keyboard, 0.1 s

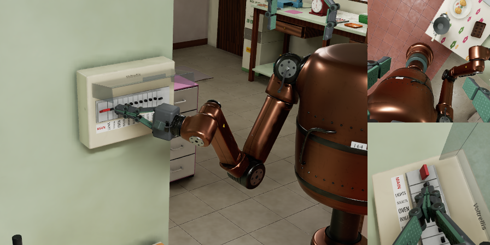R -172 627 1577, -91 -7 40, 7 -100 -2, 0. L 292 319 1339, 0 100 0, -80 0 60, 138. Camera 2005, 1 39 92, 100 -3 0

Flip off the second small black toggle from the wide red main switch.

-
